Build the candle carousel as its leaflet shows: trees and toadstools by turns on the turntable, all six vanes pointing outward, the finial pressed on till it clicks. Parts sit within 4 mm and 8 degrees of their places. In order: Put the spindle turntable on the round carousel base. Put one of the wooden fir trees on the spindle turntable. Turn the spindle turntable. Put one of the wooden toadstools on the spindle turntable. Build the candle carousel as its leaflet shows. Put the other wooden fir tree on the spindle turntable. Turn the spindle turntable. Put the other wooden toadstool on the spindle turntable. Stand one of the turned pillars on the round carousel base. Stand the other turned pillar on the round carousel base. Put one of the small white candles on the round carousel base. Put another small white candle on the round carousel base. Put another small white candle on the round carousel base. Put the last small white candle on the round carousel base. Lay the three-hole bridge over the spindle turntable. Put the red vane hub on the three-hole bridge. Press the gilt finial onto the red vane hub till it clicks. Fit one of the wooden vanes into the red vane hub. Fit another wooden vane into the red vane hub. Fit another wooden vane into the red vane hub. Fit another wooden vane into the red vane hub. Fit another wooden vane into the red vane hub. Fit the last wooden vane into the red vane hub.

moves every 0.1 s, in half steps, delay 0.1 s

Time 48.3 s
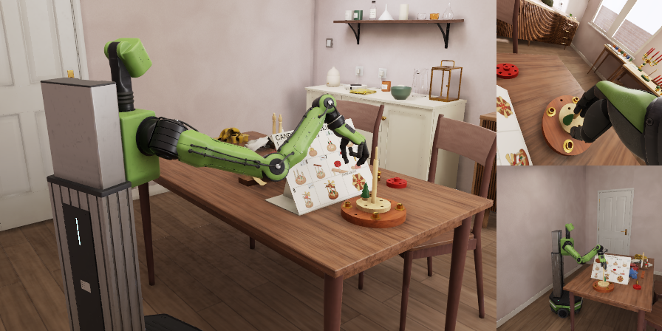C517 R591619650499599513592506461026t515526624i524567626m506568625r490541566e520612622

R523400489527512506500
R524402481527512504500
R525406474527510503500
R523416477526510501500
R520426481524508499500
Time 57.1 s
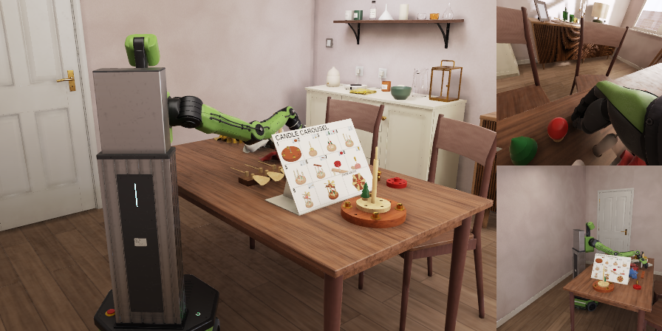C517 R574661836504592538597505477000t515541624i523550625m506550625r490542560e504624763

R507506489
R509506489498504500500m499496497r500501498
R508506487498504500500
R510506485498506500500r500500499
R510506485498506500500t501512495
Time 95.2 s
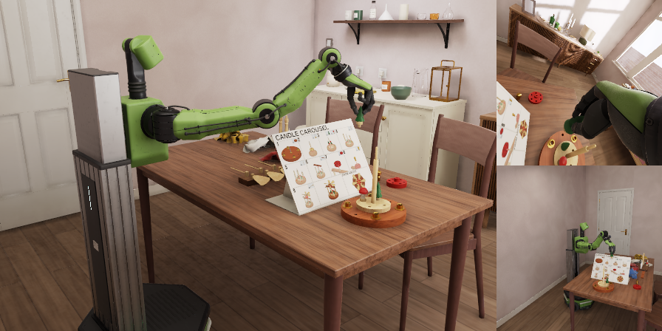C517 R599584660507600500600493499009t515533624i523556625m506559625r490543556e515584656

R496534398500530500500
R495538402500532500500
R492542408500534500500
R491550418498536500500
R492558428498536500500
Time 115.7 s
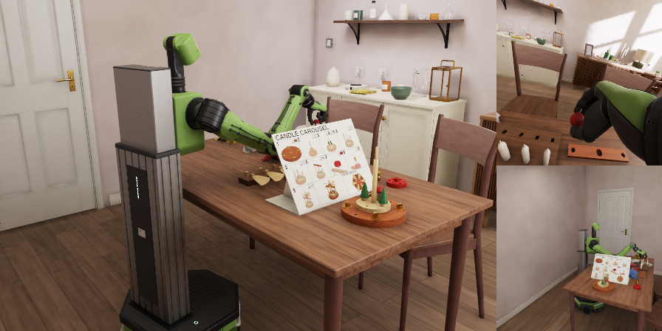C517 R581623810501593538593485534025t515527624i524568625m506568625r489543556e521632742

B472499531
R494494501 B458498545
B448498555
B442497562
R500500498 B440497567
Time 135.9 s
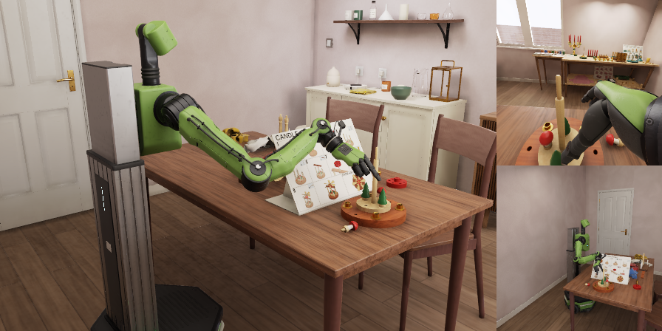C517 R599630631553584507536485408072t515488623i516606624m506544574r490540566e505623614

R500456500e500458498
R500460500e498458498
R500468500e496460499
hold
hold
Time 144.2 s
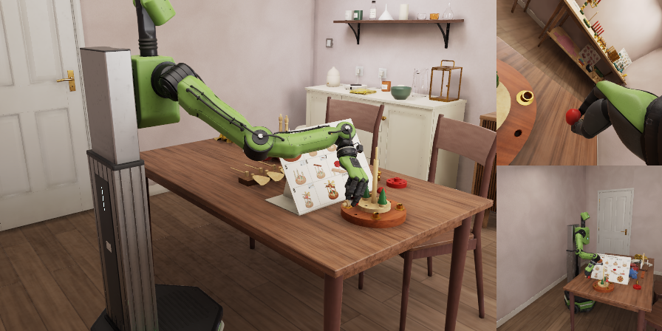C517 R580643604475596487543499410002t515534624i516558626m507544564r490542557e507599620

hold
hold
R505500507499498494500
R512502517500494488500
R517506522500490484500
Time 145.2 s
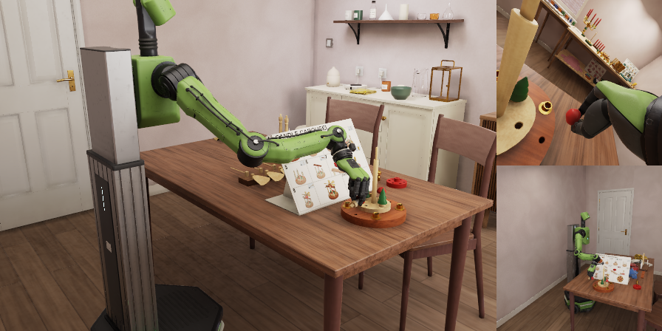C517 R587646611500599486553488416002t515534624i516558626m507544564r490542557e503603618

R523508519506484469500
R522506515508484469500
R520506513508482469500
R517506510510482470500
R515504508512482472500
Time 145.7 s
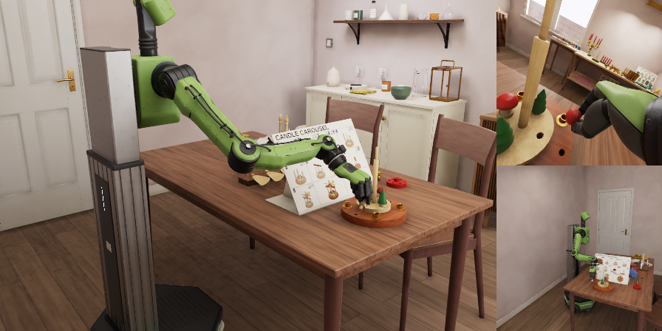C517 R594648616529595495561477424002t515534624i516558626m507544564r490542557e496606610

R515500506515484474500t501509498i501491497
R513500506517482474500t501507498i501492497
R513498504517482476500
R511498505519482477500t501508497
R510498503521482479500t501508498i501493498
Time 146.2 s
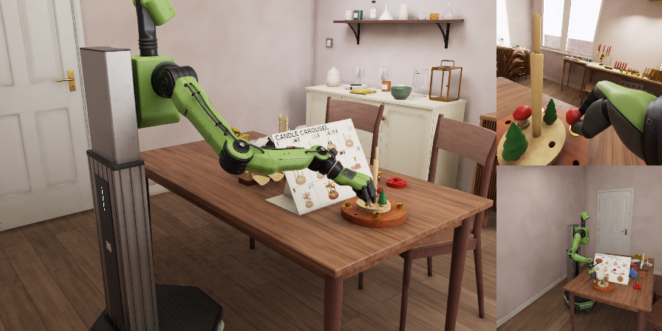C517 R599647618551584517567473431002t516533624i516557625m507544564r490542557e489602600

R506498503524482483500
R506494503526482484500t501507498
R503494506528482486500
R503492506529482488500
R501494506529484490500
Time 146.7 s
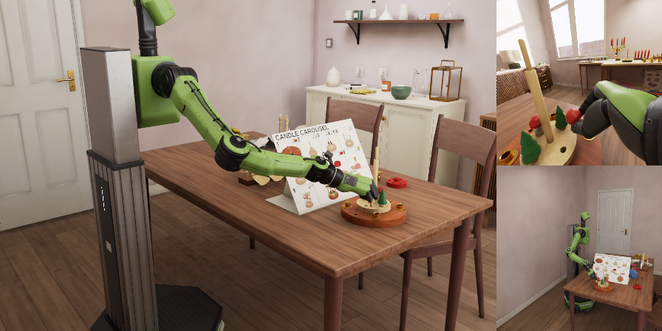C517 R600646620557571542574479436002t516533624i516558626m507544564r490542557e487599595

R499494510531486492500
R498496512531486494500
R498496514531486494500
R496500519531488494500
R495504521529490494500
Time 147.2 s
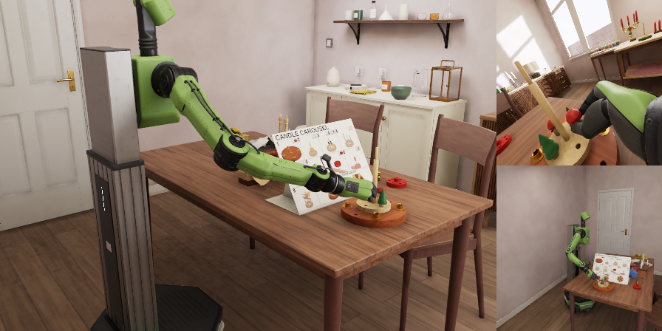C517 R600644624554551567581491442002t516533624i516558626m507544564r490542557e486598594

R495508521524492497500
R494510519520496497500
R496516515516498498500
R497520510510500499500
R499512508
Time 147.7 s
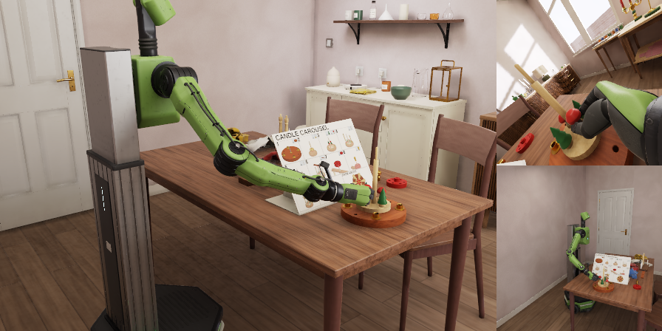C517 R598647629551535578584500445002t516533624i516558626m507544564r490542557e486604598

hold
hold
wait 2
R500502498498500500500
R499506496496502503500
R497508496494504503500
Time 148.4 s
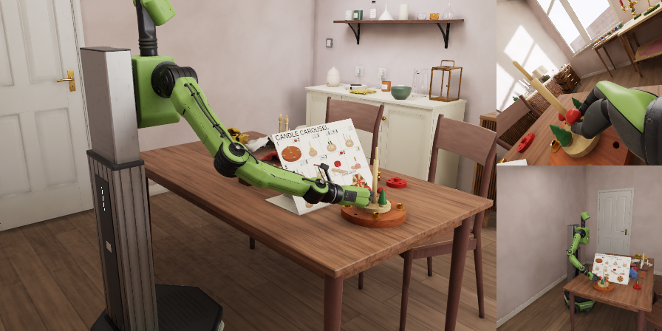C517 R598648630551535578584500445002t516533624i516558626m507544564r490542557e486605599

R498506500
R500506502
R500508500
R500510500
R500510500
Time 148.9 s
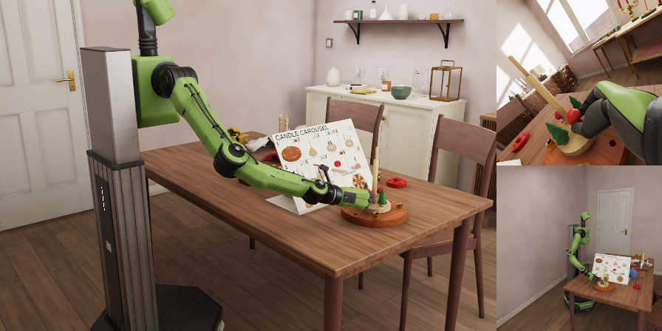C517 R598650629552538577583500444002t516533624i516558626m507544564r490542557e486606600

R500510500500502500500
R500510502
R500510502
R500508500
R500504500
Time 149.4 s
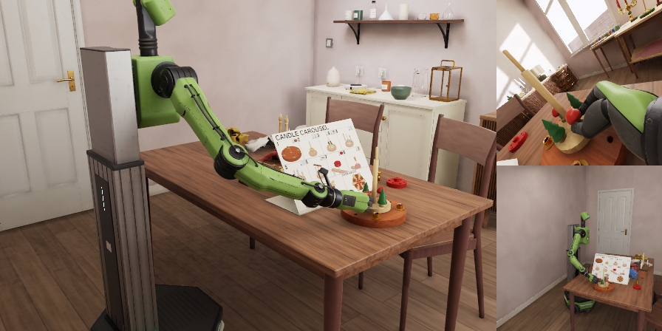C517 R598653630553537576582500443002t516533624i516558626m507544564r490542557e486608602

Rt499507498
R500502500
Rt499509498i501491497
Rt500510497i502489496m500501499r500501499
Rt500505498i501495498m500500499
Rt500500499i500501500m500499500r500499500
Rt500498500i500502500m500499501r500499501
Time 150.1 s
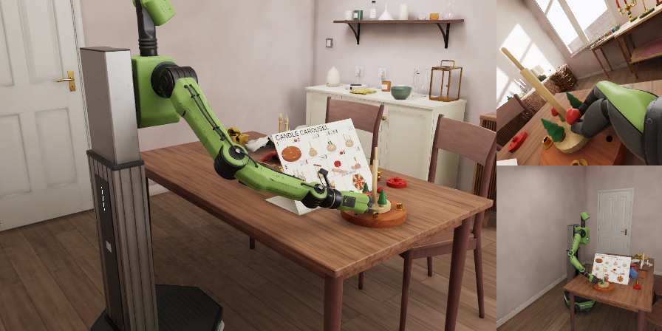C517 R598653630553537576582500443003t516533624i516558625m507545564r490543556e486608603

Rt500497500i500503500
Rt500496500i499503500
Rt500493500i499509500m500500502r500499502
Rt499496500i499507500r500499505
Rm500500507r500499506
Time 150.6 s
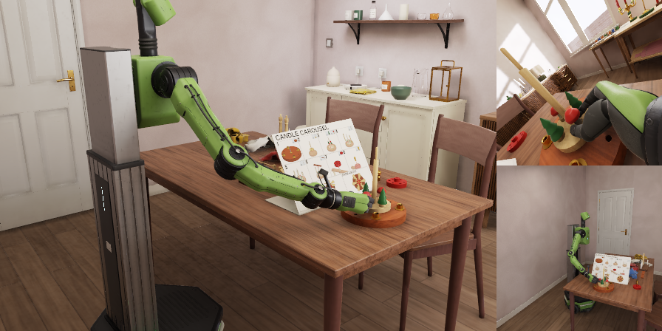C517 R598654629553538576582500443010t516528624i516563626m507544565r490542558e486608603

Rr500499505
Rr500500503
Rm499500502r500500502
Rm499500502
Rm500500502
hold
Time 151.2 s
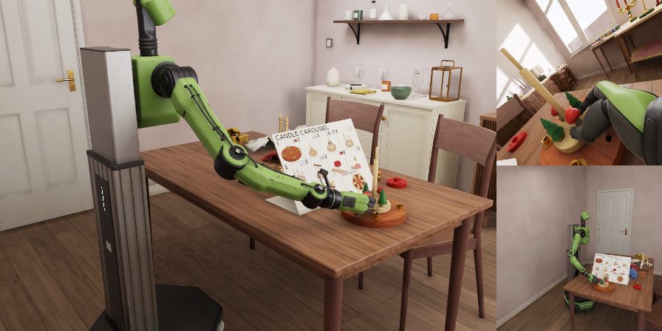C517 R598654629553537576582500443015t515526624i515568626m506543573r490540565e486608603

hold
R495498493
R490494485500498502500
R483490476501496504500
R478486471501494506500
R479484464499494508500
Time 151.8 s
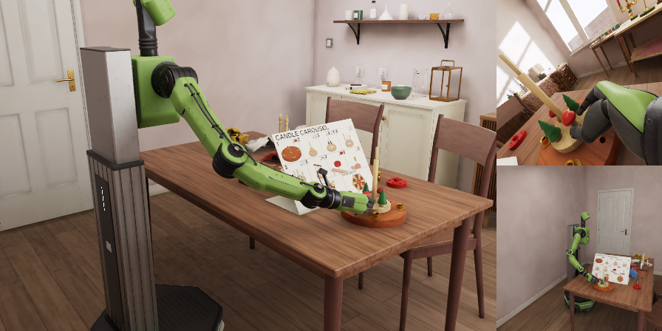C517 R596652626551538577583501445015t515526624i515568626m506543574r490540566e485606599

R484482468499496506500
R497484480499500504500
R509486495498506502500
R510492501
hold
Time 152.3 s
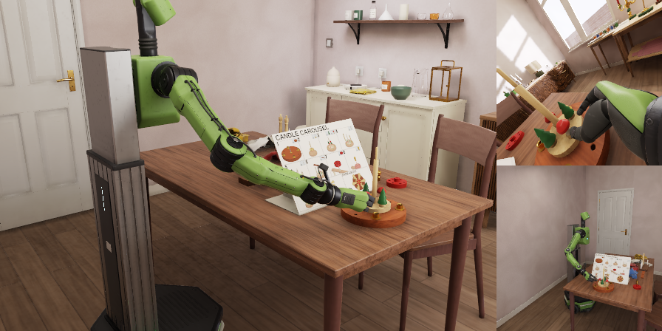C517 R595648620549541577583504444015t515526624i515568626m506543574r490540566e484599592

hold
hold
Rt500499501i500502500m500500501
Rt499491502i500511502m499501512
Rt499478502i501523502m498513534
Rt500469499i504530499m497541546
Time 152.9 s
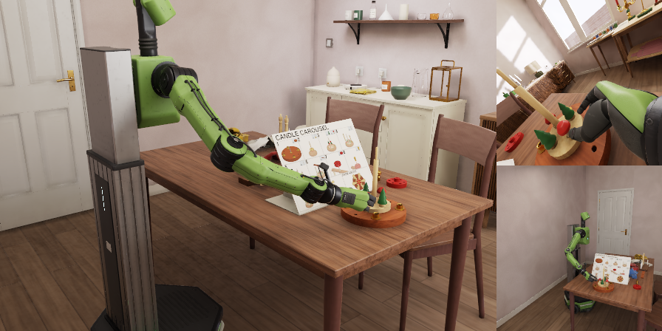C517 R595648620550541576583504444024t515520626i515576627m506543583r490540566e484599592

Rt501472497i507524497m499553536
Ri507514497m502547515
Rm503526501
hold
hold
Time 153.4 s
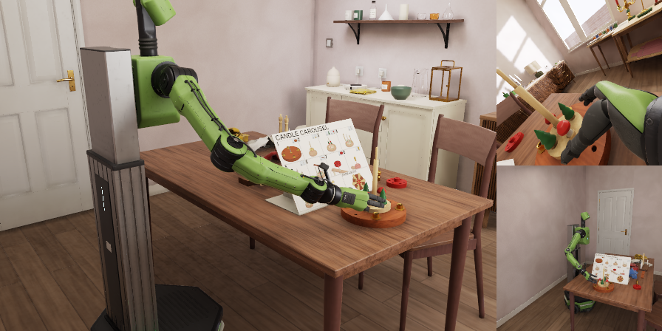C517 R595648620550541576583504444096t515488623i523605624m506604625r490540566e484599592

Rm500501500
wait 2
R501488510496496499500t500508501i500489501m500491500
R500474518493490495500t500512501i500485501m500488500
R508456529491488493500t500514501i500487500m500488500
R517444536490488489500t499513500i500489500m500488500
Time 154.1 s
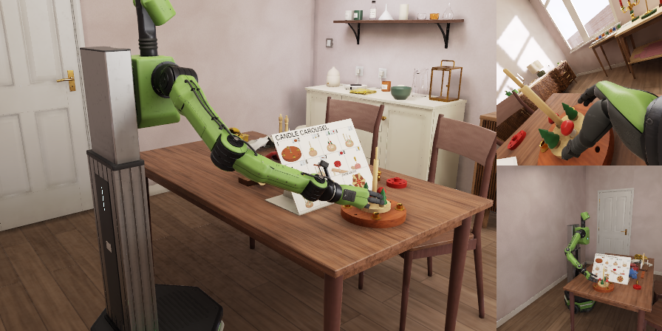C517 R595646622548543577585502447086t516495624i523595626m506598625r490540566e485597591

R530430542492490483500t500513500i500488500m500488500
R538422543491494481500t500513500i500488500m500488500
R544416543493498479500t500512500i500488500m500488500
R547414538495500476500t500510500i500495500m500488500
R549412536495504476500t500508500i500495500m500495500
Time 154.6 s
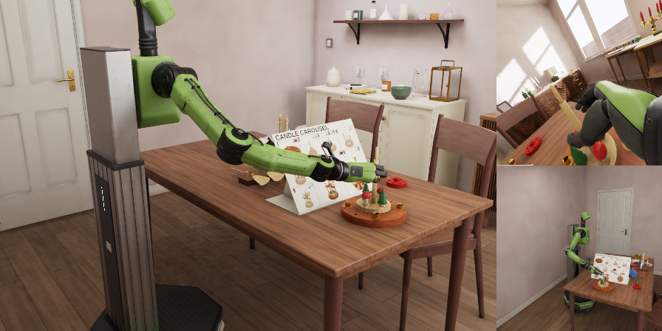C517 R604625634549541577587483453043t515517624i523575625m506577625r490540566e491593593

R551410532495506476500t500502500i500496500m500495500
R550410530495508476500t500499500i500499500m500499500
R550410528497510478500t500504499i500498499m500496499
R550410526497512478500t500502500i500499500m500499500
R550408526495514480500t500505500i500497500m500498500
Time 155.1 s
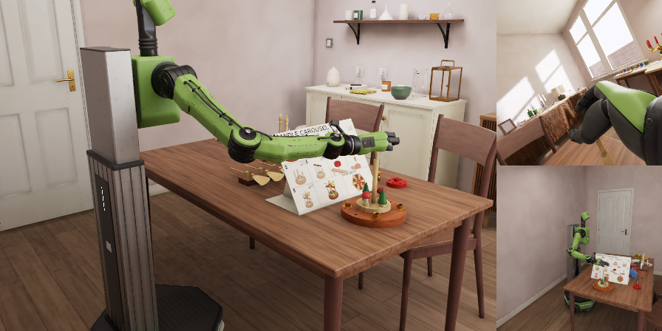C517 R617601642562532572578463449032t515523624i523571625m506570625r490540566e499594602

R548408528496516482500t501509498i500494499m500496499r500500497
R549408532496516484500t500499500i500501500m500501500r500500501
R548412540494516489500m500502501r500500501
R547414550493514491500
R543422563490512497500
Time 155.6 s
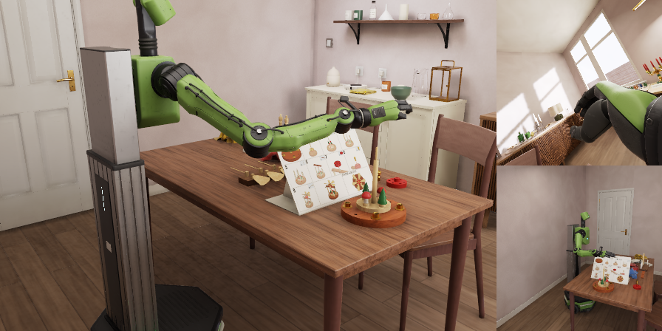C517 R629579649574526562565452442029t515525624i523569625m506570625r490540566e508594616

R538432576488510502500
R530448589485504506500
R523462598483500508500
R514476603482496513500
R504486604480492513500
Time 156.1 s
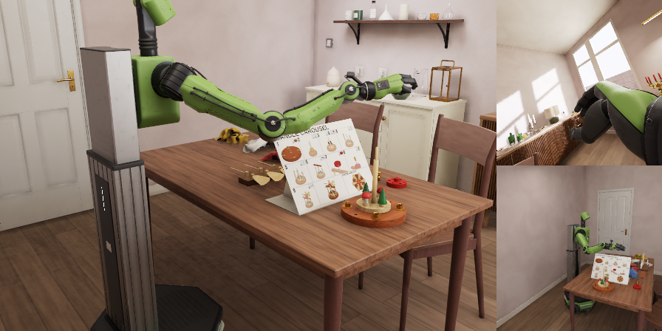C517 R638563673576536553564446445032t515524624i523571625m506571626r490540566e521587646

R496498605480490513500
R492506606480488513500
R486512607479486511500
R482516605477484511500
R478522604477484511500
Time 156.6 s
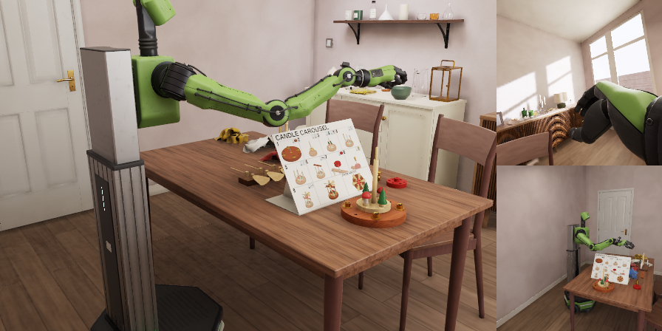C517 R636564698567553552574445461032t515524624i523571625m506571626r490540566e522582661

R473524600479482511500
R467530599479482511500
R465530598479482511500
R460534596479480511500
R458536592479480509500
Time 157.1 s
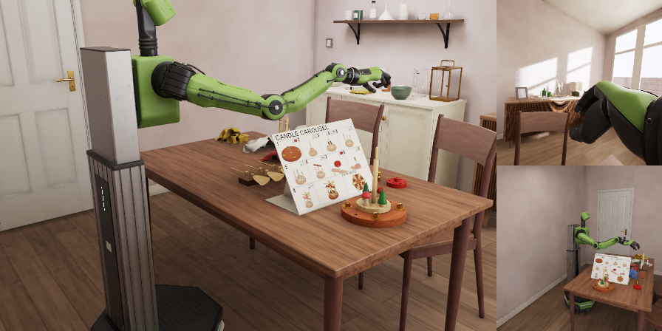C517 R628572724553569549584447485032t515524624i523571625m506571626r490540566e520579675

R456540591481480509500
R451542587481480509500
R449542586481478507500
R446546582481478507500
R442546580481478509500
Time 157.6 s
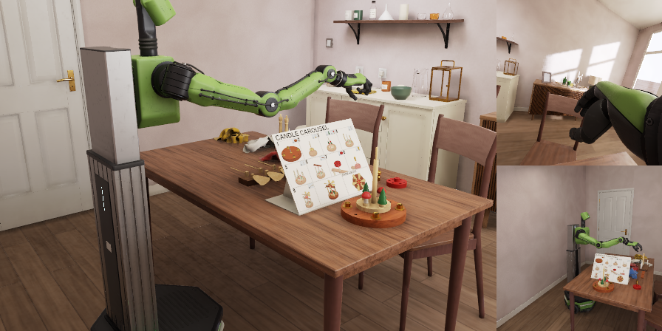C517 R615583747538581544588453511032t515524624i523571625m506571626r490540566e515579687

R440548577481478509500
R437548573483478506500
R435552569483478508500
R432552568483478508500
R432550566483478506500
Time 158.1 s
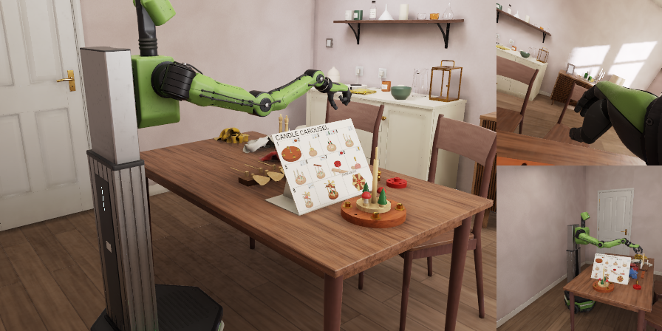C517 R596598768523591534585464538032t515524624i523571625m506571626r490540566e508580699

R428554562485478506500
R427552558485478508500
R427552554485478508500
R426552550487478508500
R431548544489480506500
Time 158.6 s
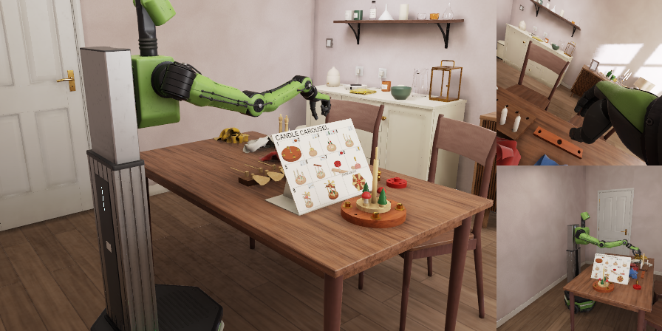C517 R579611782513596525578475557032t515524624i523571625m506571626r490540566e502582705

R442542534491484505500
R455534524493488505500
R464528517493492505500
R481516509
R492504503
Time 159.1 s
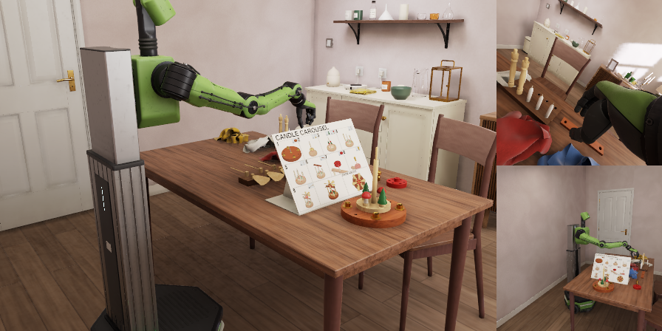C517 R564621789505598518570484569032t515524624i523571625m506571626r490540566e496584709

R498498500500500500500
hold
B501500501
B509500509
B524500523
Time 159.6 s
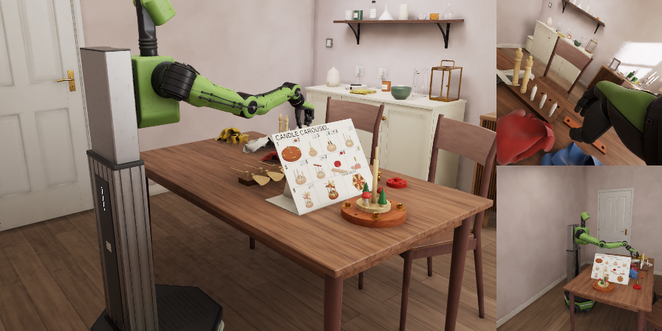C517 R563622790505598517570485570032t515524624i523571625m506571626r490540566e496584710

R503504506 B540501537
B550502547
R503508510 B553502550
B549502546
B538501536
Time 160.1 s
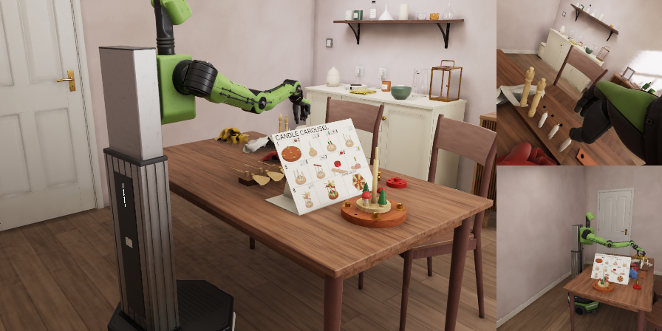C517 R562623828501598518559485580032t515524624i523571625m506571626r490540566e508583742

R497494494 B523501522
R499494492
R499494492
hold
hold
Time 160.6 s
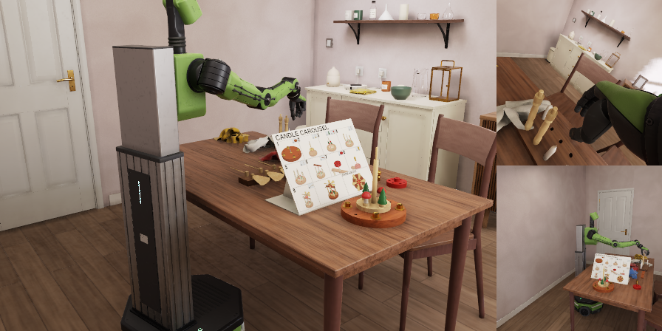C517 R560622841501598518554485583032t515524624i523571625m506571626r490540566e510583749

hold
hold
hold
R498498498
hold
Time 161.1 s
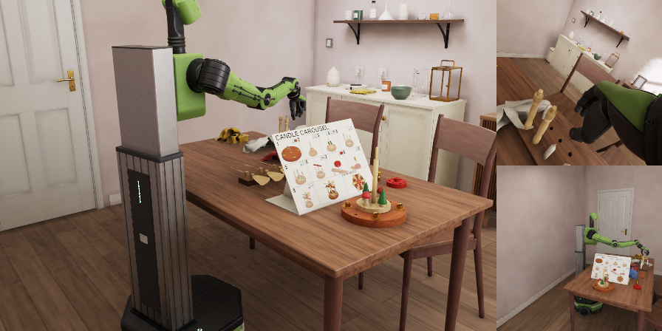C517 R560622841501598518554485583032t515524624i523571625m506571626r490540566e510583749

hold
R487492508504498499500
R472484514506496499500
R459482524506494501500
R457484528504494501500
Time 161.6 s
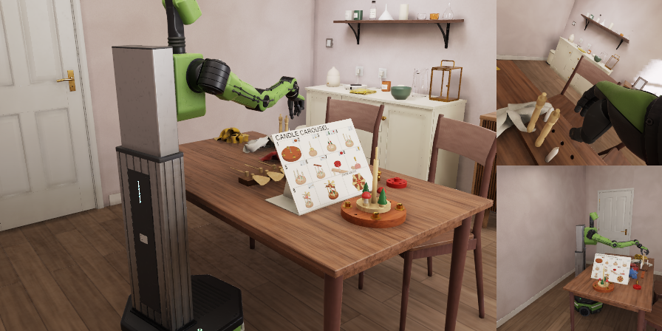C517 R557620842501598520553482583032t515524624i523571625m506571626r490540566e508585749

R463490527502494502500
R473496522502496500500
R485496512502498500500
R494498503500498500500
R498500500
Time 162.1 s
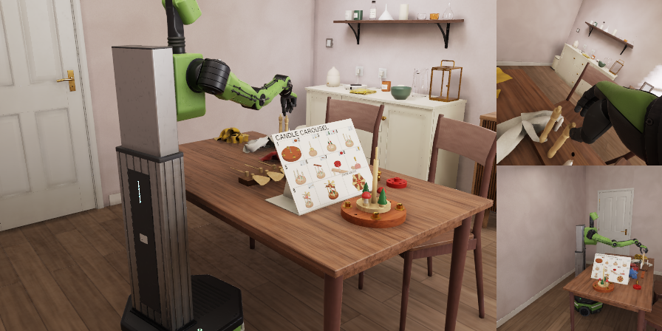C517 R549618848499597523549481585032t515524624i523571625m506571626r490540566e505584752

hold
R500500500
hold
hold
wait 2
R500512500
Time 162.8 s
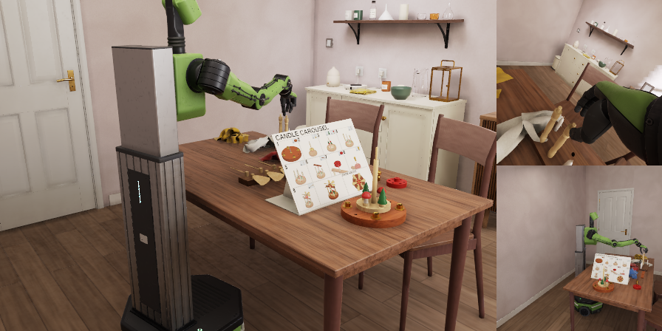C517 R549618848499597522549481585032t515524624i523571625m506571626r490540566e505584752

R500524498
R500534498500502502500
R500534500
R500530500
R500520500
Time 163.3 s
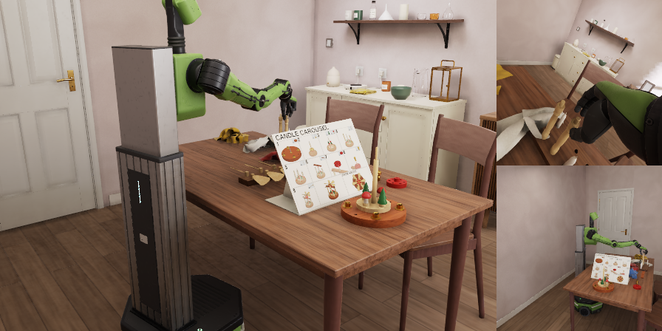C517 R549625848498597523550481584032t515524624i523571625m506571626r490540566e505585751

R500512500
hold
hold
hold
Rt500505500i500496500m500494499
hold
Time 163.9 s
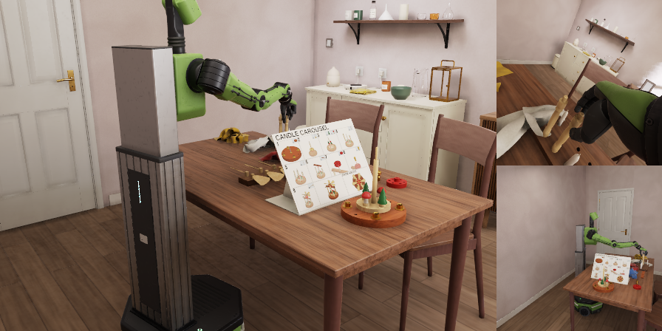C517 R549627848499597523550481584032t515524624i523570625m506570626r490540566e505585751

Rt500505500i500496500m500495500
Rt500504500i500496500m500496500
Rt500504500i500496500m500496500
Ri500496500m500495500
Rt500504500i500496500m500495500
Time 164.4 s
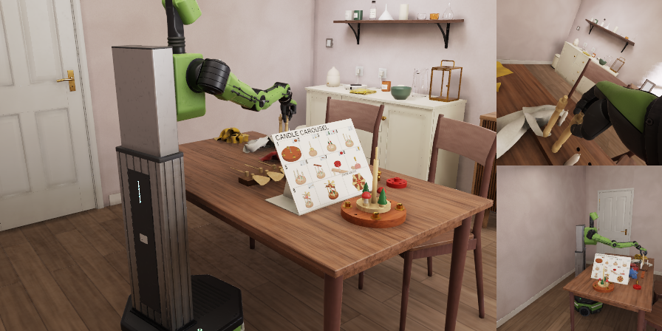C517 R549627848499597523550481584017t515531624i523563625m506562625r490540566e505585751

Rt500499500i500495500m500501500
Rt500501500i500499500m500499500
R500500500t500508498i500498499m500496498r500500499
Rt501514496i499496498m500493497r500500497
hold
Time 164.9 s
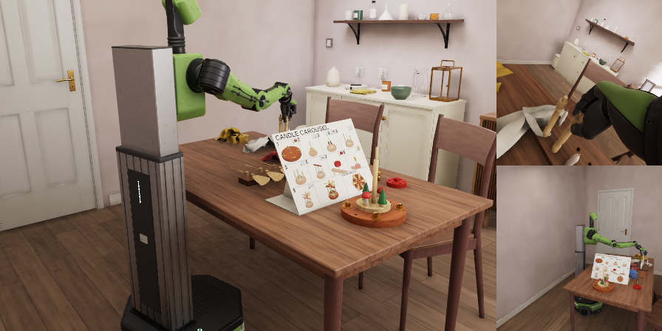C517 R549627848499597523550481584014t515532624i524561625m507560625r490540565e505585751

Ri499494498r500500497
Rm499493498r500500497
Rt501512496
Rr500500497
hold
R500492500r500501497
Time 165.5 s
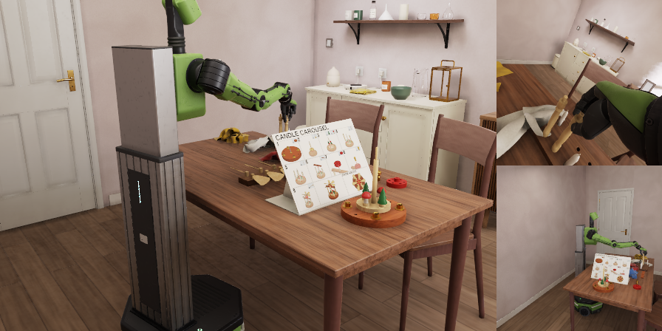C517 R549627848499597522550481584012t516533624i524561625m506559626r490541559e505585751

R500482500
R502466500
R504452499r500501499
R515438494500502500500
R532430486500506500500
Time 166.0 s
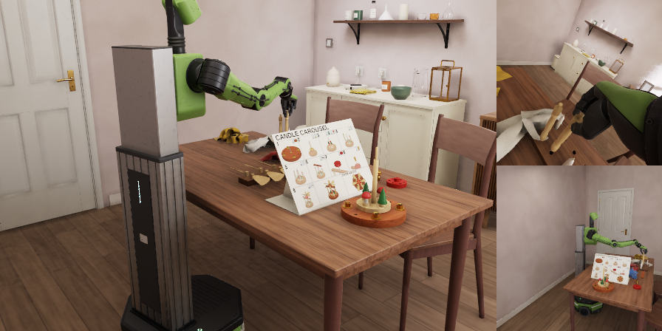C517 R550619848499597523550481584012t516533624i524561625m506559626r490542557e505584751

R549426475500510500500
R558426466500514500500
R565428457500516500500
R568432451500516500500
R570438446500518500500
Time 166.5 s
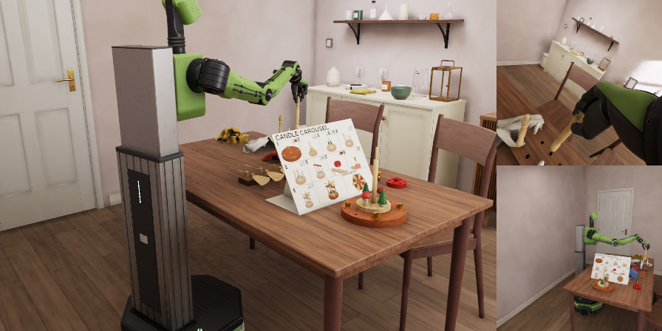C517 R564600840501597523560481578012t516533624i524561625m506559626r490542556e512579750

R571444440500518500500
R572448436500518500500
R570452432500518500500
R569456428500520500500
R569460424500520500500
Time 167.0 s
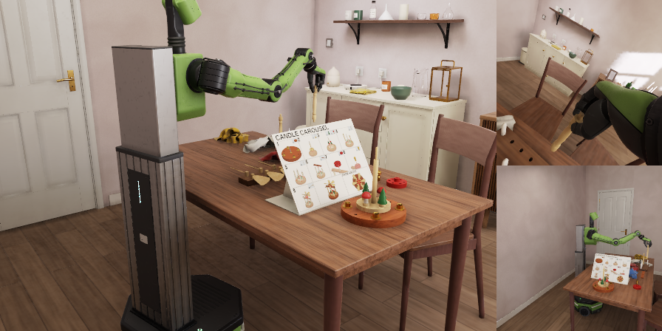C517 R583585823505597522572481567012t516533624i524561625m506559626r490542556e522575744

R566464421498520500500
R564468419498520500500
R561472415500522500500
R561474413500522500500
R559478409500522500500
